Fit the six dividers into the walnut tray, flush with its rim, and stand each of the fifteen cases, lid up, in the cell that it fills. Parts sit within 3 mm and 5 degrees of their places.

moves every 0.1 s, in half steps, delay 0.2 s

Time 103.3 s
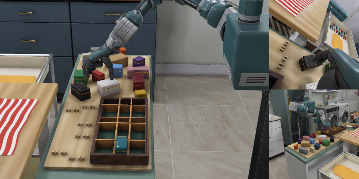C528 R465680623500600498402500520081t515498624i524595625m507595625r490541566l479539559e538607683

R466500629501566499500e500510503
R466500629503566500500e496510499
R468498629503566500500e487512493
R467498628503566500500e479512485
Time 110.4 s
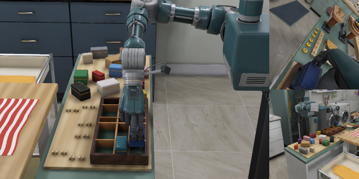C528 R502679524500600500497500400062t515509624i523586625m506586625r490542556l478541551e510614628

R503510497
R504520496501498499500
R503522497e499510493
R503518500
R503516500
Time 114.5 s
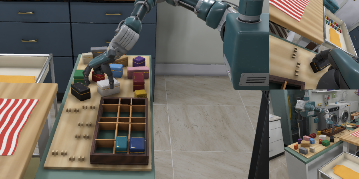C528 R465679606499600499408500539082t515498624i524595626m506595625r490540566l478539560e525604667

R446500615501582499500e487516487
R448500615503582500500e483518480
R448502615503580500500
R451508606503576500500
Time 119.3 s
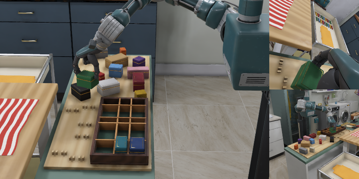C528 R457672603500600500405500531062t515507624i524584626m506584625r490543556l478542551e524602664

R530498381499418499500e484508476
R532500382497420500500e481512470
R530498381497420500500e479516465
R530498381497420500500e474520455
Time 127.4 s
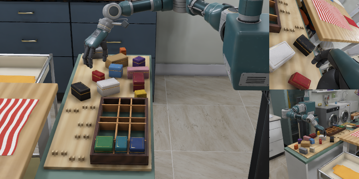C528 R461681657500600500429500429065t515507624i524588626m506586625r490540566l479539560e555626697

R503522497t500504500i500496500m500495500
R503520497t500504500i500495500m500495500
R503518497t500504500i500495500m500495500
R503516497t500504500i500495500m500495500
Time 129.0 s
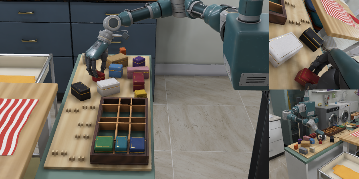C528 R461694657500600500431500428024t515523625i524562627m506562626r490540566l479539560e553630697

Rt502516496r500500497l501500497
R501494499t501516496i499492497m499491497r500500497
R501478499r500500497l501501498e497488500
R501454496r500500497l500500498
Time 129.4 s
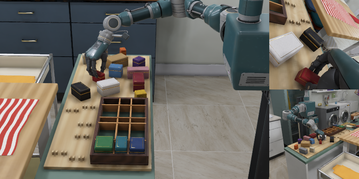C528 R461694657500600500431500428022t515525624i524562626m507562625r490540563l479540557e554631697

R503420491501498501500
R504400482500496500500r500501497l500500498
R511414443500488500500
R518448402500478500500m500492497r500501498l500501498e473480485
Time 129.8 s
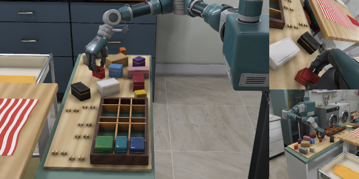C528 R461682656499600500431500427022t515525624i524562625m506562625r490540560l479540555e554625697

R522478381500472500500e465486479
R523492377500472500500r499501499l500501498e460490475
R525498378500472500500
R525498378500472500500
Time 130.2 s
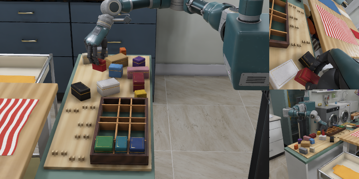C528 R465672636500600500444500417022t515525624i524562625m507562626r490541557l478541552e548622693

R525500375500472500500r500501499
R525500375500472500500e443500452
R523500377500472500500e444498448
R523498377499474499500e443498441
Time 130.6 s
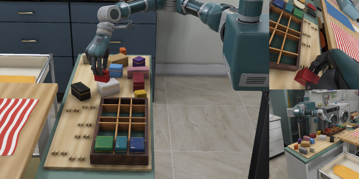C528 R469672614500600500460500408022t515525624i524562625m507562626r490542557l478541551e539622687

R523498377499474499500e442498431
R523498377499472501500e443498424
R525508381500472503500e449508424
R522514390499476501500e454514424
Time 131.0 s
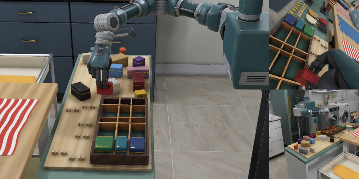C528 R473672587501600500479500402022t515525624i524562625m507562626r490542556l478541551e527621674

R515534425500484500500e469520444
R508548463500492500500e484530470
R504534490e497522494
R504514499e500510500
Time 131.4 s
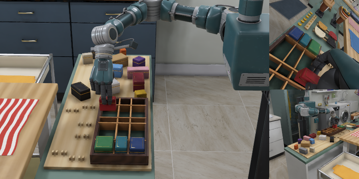C528 R477677565500600500497500400022t515525624i524562625m507562626r490542556l478541551e517624658

hold
hold
R501510496501498504500
R503520494501498507500
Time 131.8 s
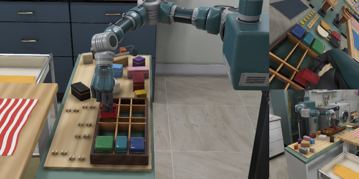C528 R477681564500600500497500400022t515525624i524562625m507562626r490542556l478541551e517625658

R504522496500500506500
R503520497500500503500
R501524499t502516496i498493498r500501499
R501528499
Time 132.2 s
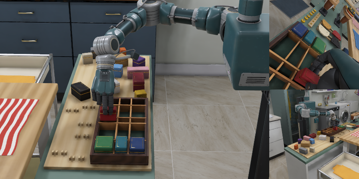C528 R477684564497600500498500400022t515525624i524562625m507562626r490542556l478541551e517627658

R503526497
R503522497
R501514499
R501508499
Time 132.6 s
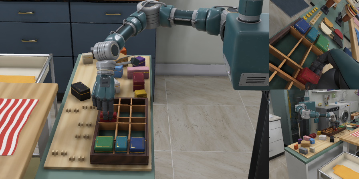C528 R477689564496600500498500400022t516525624i523562625m507562626r490543556l478541551e517630657

hold
hold
hold
hold
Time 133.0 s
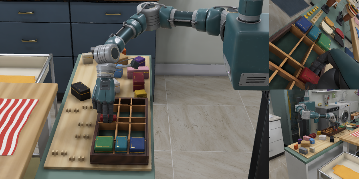C528 R477691564496600500498500400022t516525624i523562625m507562626r490543556l478541551e516631657

R503500500
R503502500
Re500498500
hold
hold
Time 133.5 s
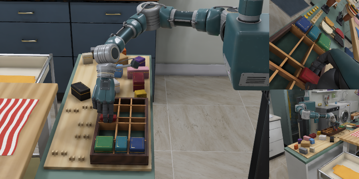C528 R477691564496600500498500400022t516525624i523562625m507562626r490543556l478541551e517631657

hold
Rt500508498i500496499m499496498
R501504499t499500500i500499500m500499500
Rt500499500i500501500m500501500
Rt500499500i500502500m500502500
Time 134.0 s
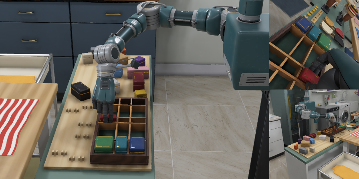C528 R477691564496600500498500400023t516524624i524562625m506562625r490543556l478541551e517630657

R503496500t501499500i500503500m500503500
R503484500t500498500i500504500m500503500
R501454510501504501500t500493500i500512500m500511500r500498504l500500502
R503430528500508500500t499495500i500510500l500499503
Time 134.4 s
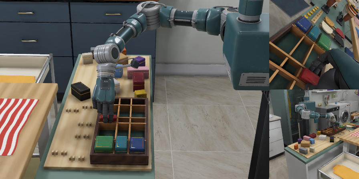C528 R477691564497600500498500400027t516522625i523565625m507565626r490543556l478541551e517630657

R506442568500516500500t499498500r500498507l501498506
R508470606500524500500e554472587
R509490627499530499500t500501500r500499504l500500503e569480596
R509496627499530499500t500501500r500500502l500500502
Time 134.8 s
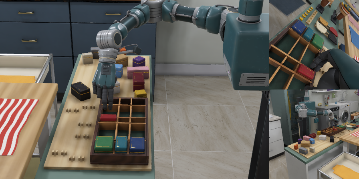C528 R478680574496600501489501401042t515517625i524575625m507575626r490541562l478540556e520625665

R508498626500530497500r500500502l500500502
R508500626501530499500r500500502
R508500626501532499500e587500569
R509500627501530499500
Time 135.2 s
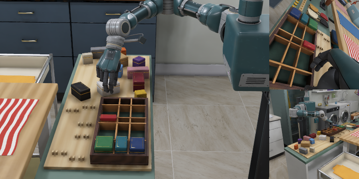C528 R479679602497600501467500406042t515518625i524575625m507575626r490540565l478539559e537623685

R507500627499530499500
R508502626499530499500
R507500627501530499500
R508498629501530499500
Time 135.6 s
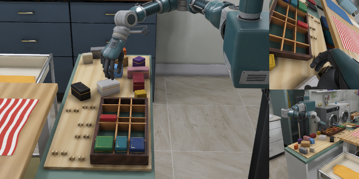C528 R481680630498600500447499415042t515518625i524575625m507575626r490540566l478539559e556624698

R508498629500532500500
R508500626500532500500
R507500627501530499500
R507498627501530499500
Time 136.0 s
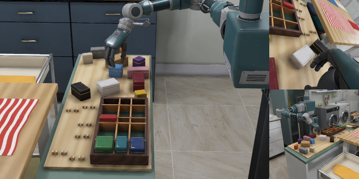C528 R483680658499600500429499430042t515518625i524575625m507575626r490540566l478539559e573625704

R508498629500530500500
R509498627500530500500
R508500629500530500500e524510501
R507500627500530500500
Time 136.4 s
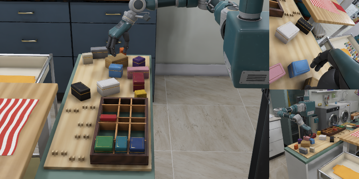C528 R484680686499600500415499447042t515518625i524575625m507575626r490540566l478539559e584625706

R507502627501532499500
R508506617501530499500
R506526582501520501500
R505544544501510501500
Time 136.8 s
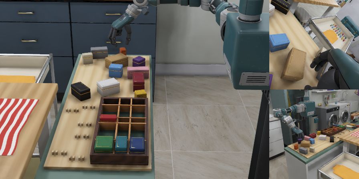C528 R486680713500600499405500468042t515518625i523575625m507575626r490540566l478539559e588627707

R503534514
R503512500
hold
R503498497
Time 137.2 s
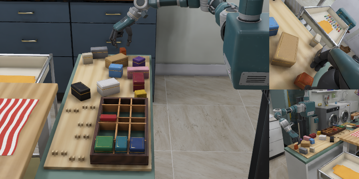C528 R486687723500600499403499475042t515518625i523575625m507575626r490540566l478539559e586627707

R501502499t500503500i500497500m500496500
R503514497501502499500t500505500i500495500m500494500
R506526497t500505500i500495500m500494500
R506528497t500505500i500495500m500494500
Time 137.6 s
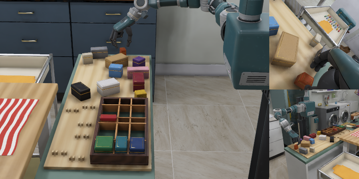C528 R486688723500600499403499475038t515520625i523574625m507573626r490540566l478539559e586627707

R504522499501502501500t500505500i500495500m500494500
R503510497t500505500i500495500m500494500
R503502497t500505500i500495500m500494500
Rt500500499i500495500m500499499
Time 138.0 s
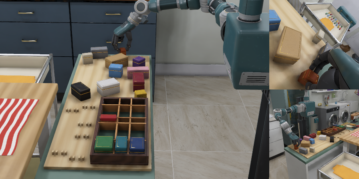C528 R487693723500600500403500476025t515526625i523567625m507565626r490540566l478539559e586628707

Rt500505498i500498499m500497498
Rt501512497i499497498m499495497r500500498l501500498
Rt501517496i499495498m499492497r500500497
Rr500500497l501500497
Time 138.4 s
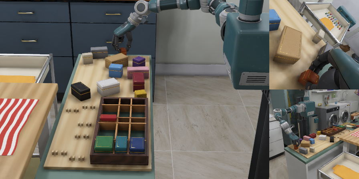C528 R487693723500600500403500476024t515525624i524564625m507564625r490540566l478539559e586628707

Rr500500497
Ri499494498r500500497l500500498
Rr500500497l500500498
R500496497
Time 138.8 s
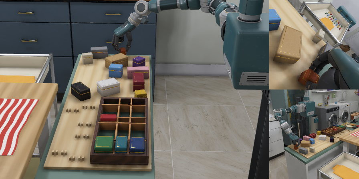C528 R487693723500600500403500476022t515527624i523565625m506564625r490540562l479539556e586628707

Rr500501497l500501498
R501496496
Rr500501498l500501498
hold
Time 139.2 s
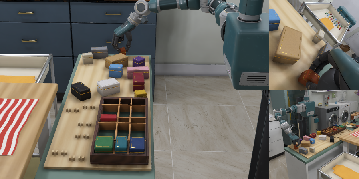C528 R487693723500600500403500476022t515527624i523565625m506564625r490540559l479540553e586628707

Rr499501498l500501498
R501484499
R501464499
R500432492r500502499
R501402482500496500500
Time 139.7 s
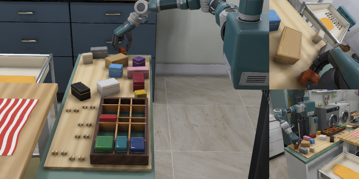C528 R487692722500600500403500476022t515527624i523565625m506564625r490542556l478541551e586628707

R503402452500490500500
R504436411500480500500
R503470380500472500500
R505490370499470499500
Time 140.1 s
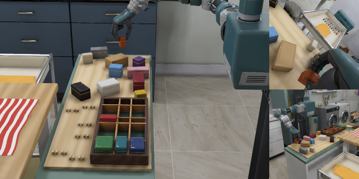C528 R487675718500600500404500473022t515527624i523565625m506564625r490543556l478542551e589626707

R505498367499468499500
R506500366499468499500
R506500366500468500500
R506500366499470501500
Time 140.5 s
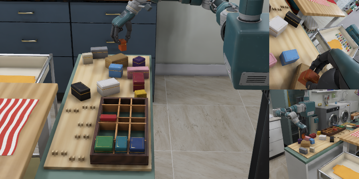C528 R487671692500600501412500453022t515527624i523565625m506564625r490543555l478542551e589626707

R506500368497470500500
R506500368499468499500e449500495
R505500367500468500500
R505498367500470500500
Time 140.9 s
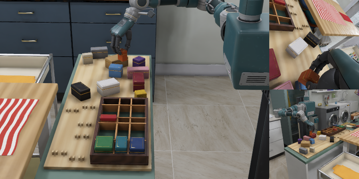C528 R488672664500600501424500435022t515527624i523565625m506564625r490543555l478542551e582627706

R506500368499470499500e426500481
R506500368500470500500e423498475
R506498368499470501500t499515496i500494499e418500467
R506500368500468500500e412502458
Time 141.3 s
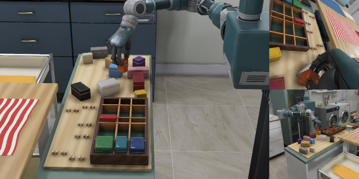C528 R488672636501600501441501419022t515527624i523565625m506564625r490543555l478542551e567627703

R505498370500468500500e409500450
R505500370500470500500e408500440
R508500370499470499500
R506498368499470501500t502515496
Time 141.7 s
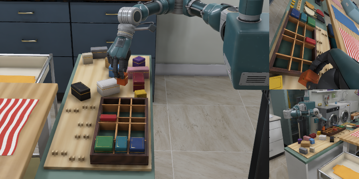C528 R489672609500600501462501408022t513527624i524565625m506564626r490543555l478542551e547627693

R505500370499470501500
R506502371500470500500e423502404
R506516394500474500500
R504536431499484501500
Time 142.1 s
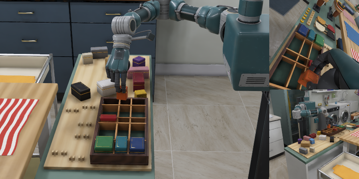C528 R489672581500600501483501401022t514527624i524565625m506564626r490543555l478542551e528628676

R503540469499494501500
R503522491499498501500
hold
Rt503515496i499493498
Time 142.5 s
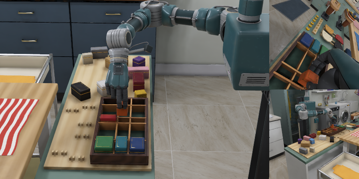C528 R490678565500600501496501400022t514527624i524565625m506564626r490543556l478542551e519631663

hold
R503502497499500499500
R507508496496496496500
R508514494494496494500
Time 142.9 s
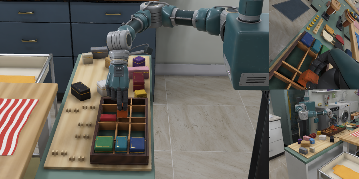C528 R490679565500600501497501400022t515527624i524565625m506564625r490543556l478542551e520631663

R504516496
R503516497
R501516499
R503522497
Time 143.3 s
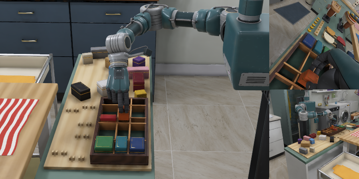C528 R491682564503600498498498400022t515527624i524565625m506564625r490543556l478542551e520634663

R501528499
R501528499
R503524500
R504518499
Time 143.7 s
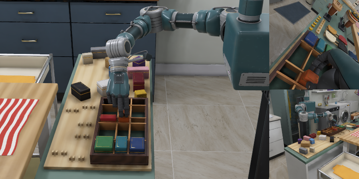C528 R491686564503600498498498400022t515527624i524565625m506564625r490543556l478542551e520637663

R503510497e500500500
hold
R501500499
hold
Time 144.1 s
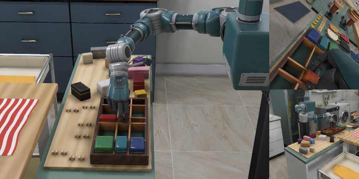C528 R491691564503600498498498400022t515527624i524565625m506564625r490543556l478542551e520639663

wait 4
R503502500
hold
hold
R501504499t501508498i499496499m500496499
Rt500499500i500499500m500499500
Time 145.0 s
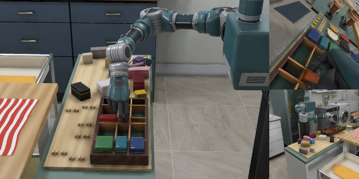C528 R491691564503600498498498400022t515527624i524565625m506564625r490543556l478542551e520638663

Ri500501500m500501500
Rt500499500i500502500m500502500
R501496499t500499500i500503500m500503500
R503480500500502500500t500497500i500503500m500503500
R503452511500510500500t500492500i500508500m500509500r500498504l500499503
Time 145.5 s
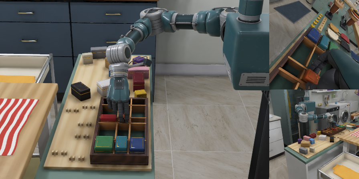C528 R491691564503600498498498400027t515525624i524567625m506566626r490543556l478542551e520639663

R506434528500524500500t500488500i500512500m500513500
R512448559501550501500t500491500r500498507l501498506
R516474586503574500500l500499504
R519492600501584499500r500500504l500500503
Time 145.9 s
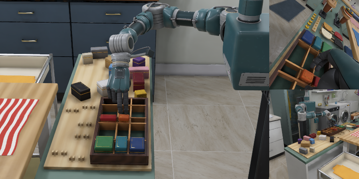C528 R492681571502600498479498402049t515514624i524579625m506579626r490541560l478540554e525632671

R518496599500586500500r500500502l500500502
R516500597501586499500r500500502e573494566
R513500597501586499500e565496550
R513500597503586500500r500500501l501500501
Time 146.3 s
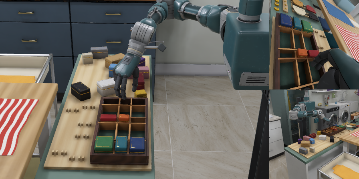C528 R495679590500600497431498428052t515513624i524580625m506580626r490541564l478540558e537629685

R515500599504586499500
R513500600503588497500
R513500600503588497500e537496522
R513500600504586499500e528496514
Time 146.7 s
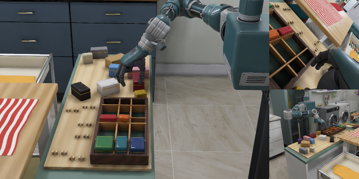C528 R497679612499600498402498483052t515513624i524580625m506580626r490541565l479539559e550629695

R512500602504586499500e524496510
R513502600503588497500
R512500602503588497500
R513500603503588497500
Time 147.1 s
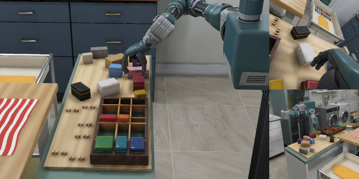C528 R500679634498600499411499545052t515513624i524580625m506580626r490541566l479539559e557628699

R515502602503588497500
R515504602501586496500
R512510596501582496500
R510530569501560499500
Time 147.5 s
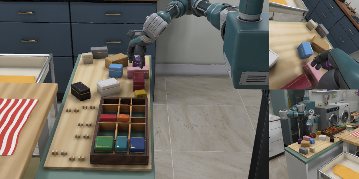C528 R504679659499600500462499592052t515513624i524580625m506580626r490541566l479539559e563629701

R507548538501534499500e504506501
R506536514501516499500
R501512501
hold
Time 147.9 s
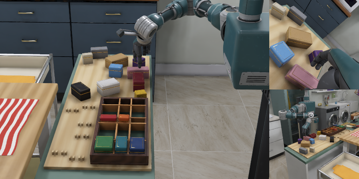C528 R505687669500600500491500600052t515513624i524580625m506580626r490541566l479539559e565630702

hold
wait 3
R501496496
hold
hold
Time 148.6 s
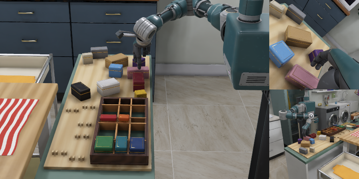C528 R505687669500600501492499600052t515513624i524580625m506580626r490541566l479539559e564630702

hold
R503516500t500505500i500495500m500494499
R501532501500502500500
R501534501t500505500i500495500m500495500
R501524499500502500500t500504500i500495500m500495500
